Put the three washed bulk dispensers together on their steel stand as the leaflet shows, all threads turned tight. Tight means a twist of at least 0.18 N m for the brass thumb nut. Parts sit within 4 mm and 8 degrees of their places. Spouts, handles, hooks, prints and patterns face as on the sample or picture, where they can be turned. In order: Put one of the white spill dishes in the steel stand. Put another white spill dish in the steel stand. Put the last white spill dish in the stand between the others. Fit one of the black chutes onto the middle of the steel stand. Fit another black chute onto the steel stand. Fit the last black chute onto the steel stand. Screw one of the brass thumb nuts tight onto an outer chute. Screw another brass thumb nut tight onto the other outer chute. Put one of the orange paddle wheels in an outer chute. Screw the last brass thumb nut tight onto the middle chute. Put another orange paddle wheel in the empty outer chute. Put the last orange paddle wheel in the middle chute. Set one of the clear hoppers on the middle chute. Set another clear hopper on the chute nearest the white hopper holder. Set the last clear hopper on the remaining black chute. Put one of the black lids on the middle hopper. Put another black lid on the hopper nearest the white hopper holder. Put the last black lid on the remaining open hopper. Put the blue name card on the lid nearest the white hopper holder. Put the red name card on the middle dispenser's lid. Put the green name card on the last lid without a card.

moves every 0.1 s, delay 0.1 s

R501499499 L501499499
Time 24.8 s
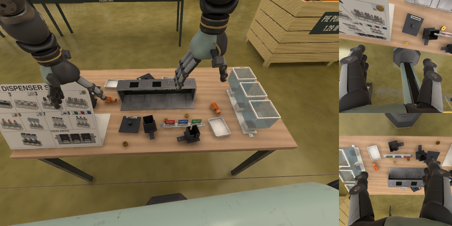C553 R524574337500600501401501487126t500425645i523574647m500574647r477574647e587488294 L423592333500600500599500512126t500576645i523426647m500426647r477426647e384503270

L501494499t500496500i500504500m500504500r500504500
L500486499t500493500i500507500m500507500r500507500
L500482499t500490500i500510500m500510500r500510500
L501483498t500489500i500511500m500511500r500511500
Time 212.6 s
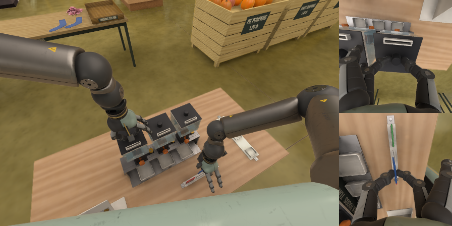C553 R543684300503600495546494412000t500491644i523597634m500507646r477597634e604576313 L462625314502600500411502454020t500521645i523422645m500484647r477422645e396521295

R489442510t500512495i500493505r500494505e495463511 L500488499t500506500i500492496m500493500r500492496
R489444511i500493505r500495504e493462510 L502480497500501500500i500484491r500486492
R488443514e492453510 L510481487500504500500t500503500i500483490m500495500r500481488
R488444516i500495503e490449507 L520487476500509500500t500500501i500484490r500484489
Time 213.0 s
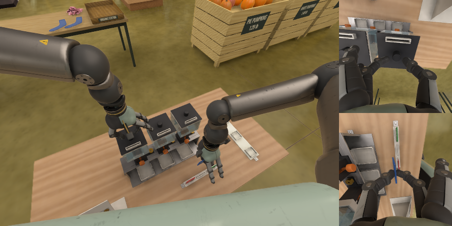C553 R539659304503600495546494412000t500491644i523590640m500507646r477591639e603560317 L463620313502600500411502455030t500526645i523413640m500478647r477413641e396518293

R489447518i500498501r500499501e489447503 L530499467501515500500t500498500i500489492r500488491
R488448520e489447499 L537511462501521499500i500492494
R488447523i500498501e490448494 L538525463500527499500t500499500r500496497
R487448525e491455492 L535536470500531499500r500498498
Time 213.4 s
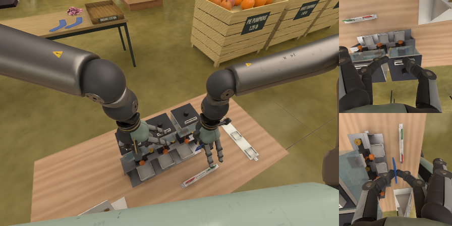C553 R534636313503600495546494412000t500491644i523586641m500507646r477588640e598537318 L476622299502600500402502480030t500525645i523399631m500477647r477399631e406516298

R486450528e489457491 L530544479500534499500i500499499
R486454529i500497501e486464492 L525549488500534498500
R485461528e484471494 L523553494499533498500r500497497
R484472525e480475496 L522553497499530499500r500496496
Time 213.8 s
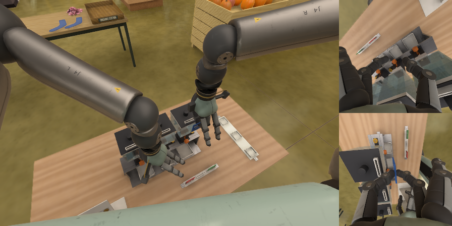C553 R528614326503600495546494411000t500491644i523583643m500507646r477589640e593518314 L489642291503600498405504530030t500525645i523398629m500477647r477401633e425528309

R486488521i500496502e481486501 L522551498500525499500r500496496
R489501516e485498506 L522547498501519499500r500496496
R495505507 L518536498501512499500r500496496
L513524496500507499500r500496496
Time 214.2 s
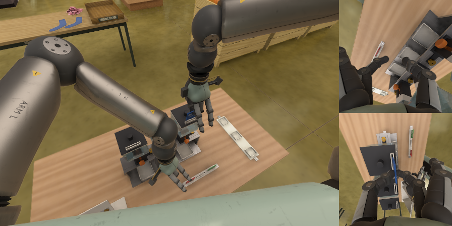C553 R523611334504600494546493412000t500491644i523580644m500507646r477589640e586511314 L499664290503600496420505560030t500525645i523397629m500477647r477401633e441545314

L507512496500504499500
hold
R498499499
Lr500496496
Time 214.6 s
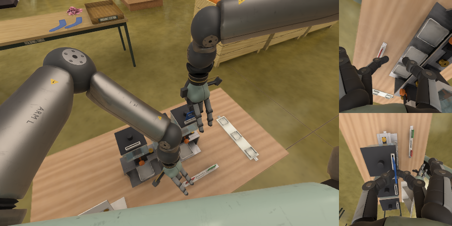C553 R523611334504600495546494412000t500491644i523579645m500507646r477589640e585512314 L502669290504600496424505564030t500525645i523397629m500477647r477401633e445551314

hold
hold
R499504501496501498500
R499509503492502496500 Lr500496496
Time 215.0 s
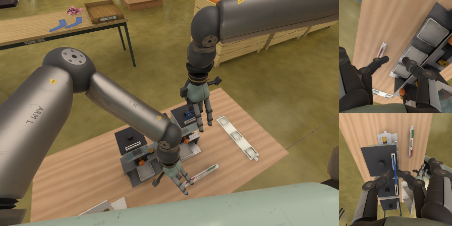C553 R523611335504600494546493411000t500491644i523579645m500507646r477589640e585512314 L502668290504600496424506564030t500525645i523397629m500477647r477402633e445551314

R498511502494501496500
R498510500
R499507499
R500505498 Lr500496496
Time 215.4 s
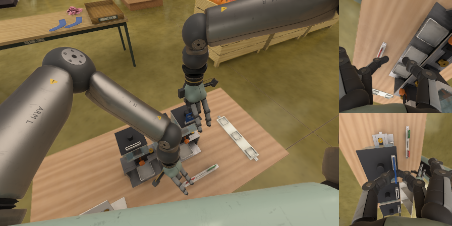C553 R523616336508599487544484412000t500491644i523579645m500507646r477589640e580514317 L502668290504600496424506564030t500525645i523397629m500477647r477402633e445551314

hold
hold
Lr500493494
hold
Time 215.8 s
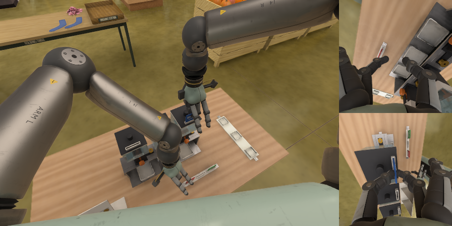C553 R523617336508599487544485412000t500491644i523579645m500507646r477589640e580515318 L502668290504600496424505564030t500525645i523397629m500477647r477402633e445551314

Lr500496496
hold
hold
R499499498 Lr500497497
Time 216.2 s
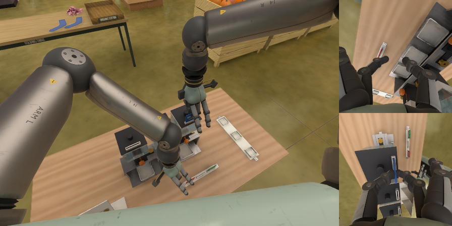C553 R523617336508599487544485412000t500491644i523579645m500507646r477589640e580515318 L502668290504600496424506564030t500525645i523397629m500477647r477400632e445551314

Lr500496496
Lr500496496
Lr500496496
Lr500496496
Rt500506498m500490496 Lr500496496
Rt500499500m500499500
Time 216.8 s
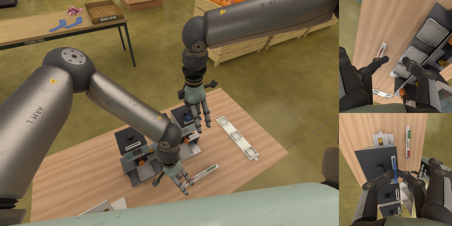C553 R523617336508599487544485412000t500491644i523579645m500507646r477589640e580515318 L502668290504600496424506564030t500525645i523397629m500477647r477401633e445551314

Rm500501500
hold
Rt500500499m500501499 Lr500496496
Rt500499499
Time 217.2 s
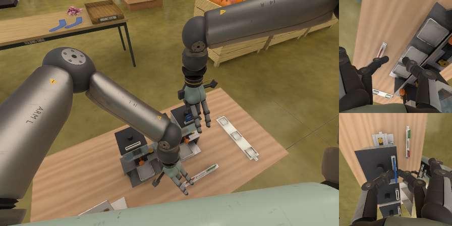C553 R523617336508599487544485412002t500489645i523579645m500509647r477589640e580515318 L502668290504600496424506564030t500525645i523397629m500477647r477402633e445551314

Rt500495500i500502499m500505500r500501499
Rt500493500i500512493m500507500r500507495
Ri500516490m500505500r500510492 Lr500496496
Rt500497500i500517489r500511491
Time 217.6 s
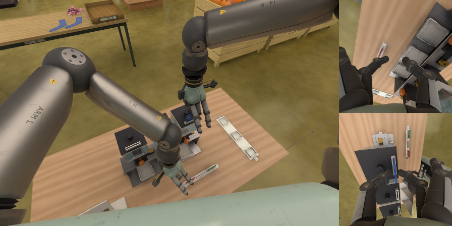C553 R523617336508599487544485412011t500485644i523584642m500513646r477592638e580515318 L502668290504600496424506564030t500525645i523397629m500477647r477402633e445551314

Ri500512491r500507494
Ri500509494r500508493
Ri500506495r500507494 Lr500496496
Ri500504497r500504496 Lr500494494
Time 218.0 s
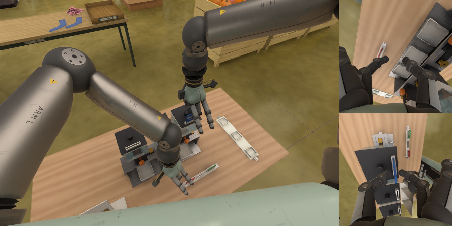C553 R523617336508599487544485412014t500483644i523600632m500515646r477599633e580515318 L502668290504600496424506564030t500525645i523397629m500477647r477402633e445551314

Ri500502498r500504496
R500493498t500496500m500505500r500503497 L506502499500501500500
R500482498t500493500m500507500r500502498 L518506499500503500500r500496496
R506476499 L530510498500507500500e520522498
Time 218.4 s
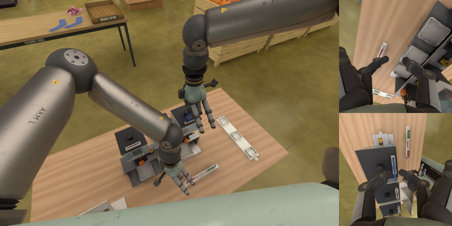C553 R523615335508599487544485412017t500482644i523602629m500516646r477600632e580515318 L504669290504600496424506565030t500525645i523397629m500477647r477401632e446551314

R517478499r500503498 L539515498500511499500e521540495
R528488497501500501500r500503498 L542521498500514499500e521547492
R539502494r500504496 L541526499500517499500e524550487
R543519490501500501500r500502498 L533530499500516500500r500496496e521548484
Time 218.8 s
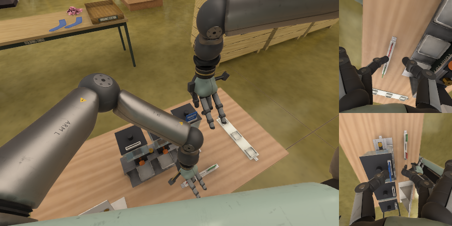C553 R532608335507599488545486412027t500476644i523602629m500521646r477601631e588511313 L521677290504600495438507578030t500525645i523397629m500477647r477402633e456566312

R540534486502500501500r500502498 L522534498500513499500e514542484
R531545481503499501500r500504496 L512532498501509499500e506536485
R521551478503499501500 L504527499501506499500e501530487
R513552477503500501500r500504497 L499517499r500496496e499521491
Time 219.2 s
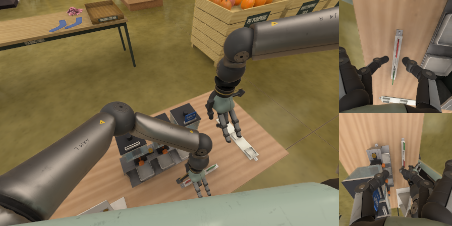C553 R548625329505599491546490412028t500476644i523602629m500521646r477600631e603519309 L530691289503600494452507588030t500525645i523397629m500477647r477402633e462585305

R508550480502500501500r500502498e515541504 L498506499500501500500
R506545484501500501500r500503498e513545504
R505534490501500501500r500501499e508534502
R503520494e503518501 Lr500494494
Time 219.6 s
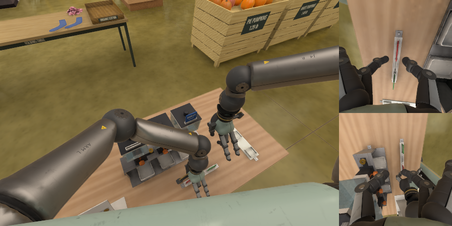C553 R552646322503600493546492411028t500476644i523602629m500521646r477603629e610536310 L530695290503600494454507588030t500525645i523397629m500477647r477402633e462590303

R500508496501500500500e502507500
R498500498 Lr500496496
Lr500496496
hold
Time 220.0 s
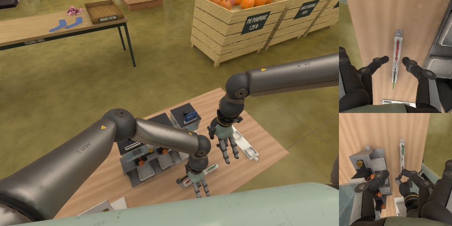C553 R552649321503600494546493411028t500476644i523602629m500521646r477601631e611540310 L530694290503600494454507588030t500525645i523397629m500477647r477401633e462590303

Lr500496496
L500500499
hold
R499499500
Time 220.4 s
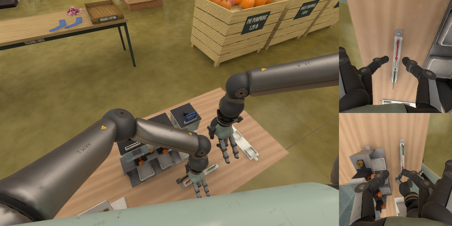C553 R552649321503600494546493411028t500476644i523602629m500521646r477601631e611540310 L530694290503600494454507588030t500525645i523397629m500477647r477402633e462590303

Lr500496496
hold
hold
L497509499500500499500t500496500m500504500
L495518498t500495500m500505500e495515493
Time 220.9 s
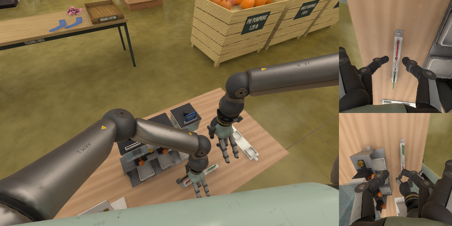C553 R553649322503600494546493411028t500476644i523602629m500521646r477601631e611540310 L530694290503600494454507588030t500525645i523397629m500477647r477402633e462590303

L496520498t500495500m500505500e495519490
L498516499t500495500m500505500r500495496e499514492
L499509499t500495500m500505500
Lt500495500m500505500
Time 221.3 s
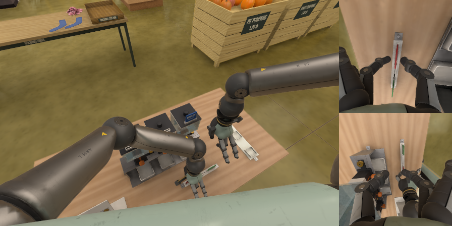C553 R553649322503600494546493411028t500476644i523602629m500521646r477601631e611540310 L529703289504600494454508588021t500520645i523397629m500482647r477402633e460597300

Lt500495500m500505500
Lt500495500m500505500
Lt500495500m500505500
Lt500495500m500505500
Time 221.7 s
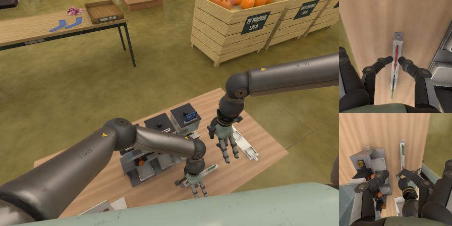C553 R553649322503600494546493411028t500476644i523602629m500521646r477601631e611540310 L529703289504600494454508588010t500515645i523397629m500487647r477398630e460597300

Lt500495500m500506500
R500501497 L499498499t500495500m500506500
R503511490e507517497 L499488499t500499499m500502499
R507524482e511525495 L499475499t500495497i500502502m500508495r500501500
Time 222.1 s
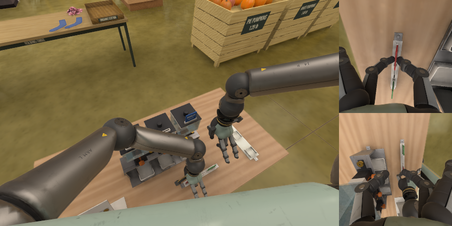C553 R553650321503600494546493411028t500476644i523602629m500521646r477601631e611540310 L529703289504600494454508588001t500511645i523397629m500492648r477398630e460597300

R511536476e513532492 L498462499t500491495i500505504m500515491r500503503
R512544474e512537491 L495452500t500487494i500506505m500519490r500506505
R510549477501500500500e506537493 L492446503i500506505r500507505e492465518
R507552483e503540493 L490443506i500506505r500507505e493449521
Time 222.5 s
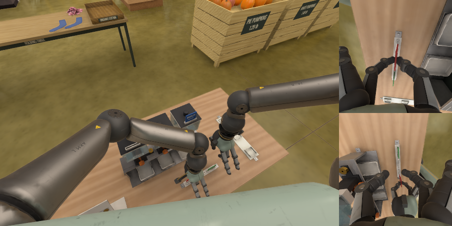C553 R557665312503600494546493411028t500476644i523602629m500521646r477601631e616554307 L528688290505600494454507588000t500510644i523401633m500493646r477402633e457590304

R504551489e499537495 L487444508t500489495i500506505r500507505e494442519
R503547492 L485445509i500507505r500507504e491443515
R500536496501500500500 L484445511r500507504e487441511
R499525498e496510502 L482446513e484443506
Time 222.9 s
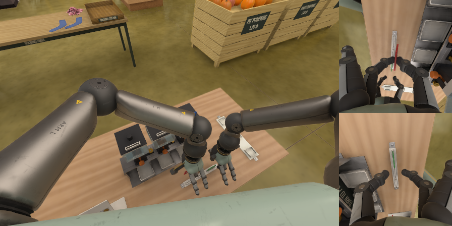C553 R560688307503600494546493412028t500476644i523602629m500521646r477601631e615569306 L523663293504600494454507589000t500509644i523408638m500493646r477410639e453566312

R499513498e496508501 L481447515i500503502r500506503e482442502
L480448516i500504502r500506503e478447498
L479450518e478448493
L477450520r500505502e474454491
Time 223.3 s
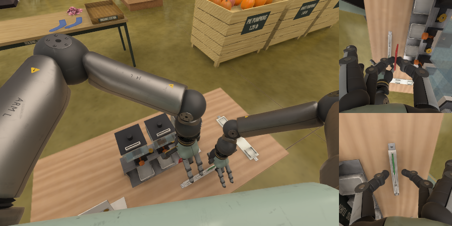C553 R560695307504600495546494412028t500476644i523602629m500521646r477601631e614573306 L515640300504600494454507589000t500509644i523412641m500493646r477418643e444541314

L475453521i500503502e471465490
L474455522i500504502e473469488
L473460523500500501500e477464484
L475468522e481470485
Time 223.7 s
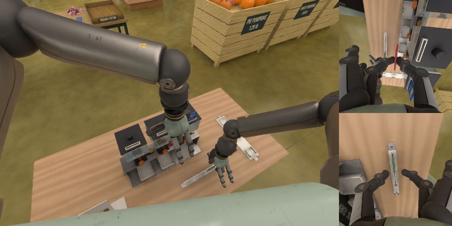C553 R560695307503600495546494411028t500476644i523602629m500521646r477601631e614573306 L504619310504600494454507589000t500509644i523416643m500493646r477422645e431523309

R500499499 L479483518e485485491
L484496513i500502501
L491501507
hold
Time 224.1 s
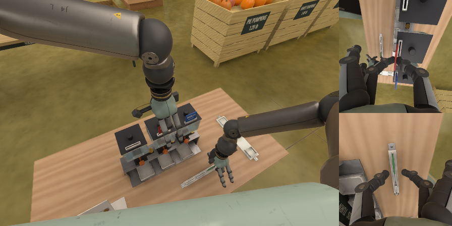C553 R560695307503600495546494411028t500476644i523602629m500521646r477601631e614573306 L495611318503600494454507589000t500509644i523419644m500493646r477422645e424515304

hold
hold
hold
R500509500t500501500m500499500
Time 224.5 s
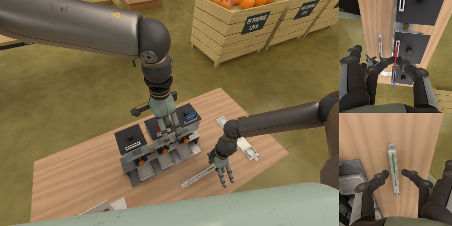C553 R560695307503600495546494411028t500476644i523602629m500521646r477601631e614573306 L495611319503600494454507589000t500509644i523420645m500493646r477422645e424515304

R500519502t500504500m500496500
R500520501500499500500
R500516500m500496500
R500509499t500504500m500496500
